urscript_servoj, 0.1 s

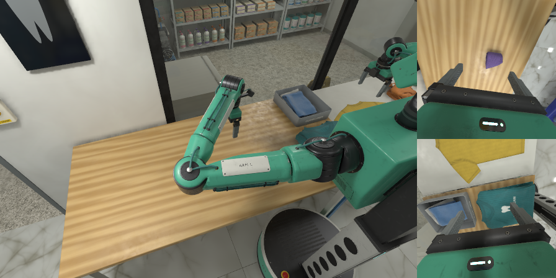R joints 114 75 -101 125 -78 96 -40, 439 -361 319, -1 1 -100, -100 -1 1, 109. L joints 72 82 -57 126 97 -104 -45, 419 408 310, 0 0 -100, -100 -1 0, 108. Torso joints 679. Base. Camera -215 689 990, 64 -18 -74, -30 -95 -2
servoj([1.9838, 1.3042, -1.7662, 2.1752, -1.3582, 1.6753, -0.7050]) # right
rq_move(3) # right
servoj([1.2606, 1.4238, -0.9899, 2.1907, 1.6939, -1.8166, -0.7929]) # left
rq_move(4) # left
set_torso([0.679])
set_base([0.000, 0.000, 0.0000])

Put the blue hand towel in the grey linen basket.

halt
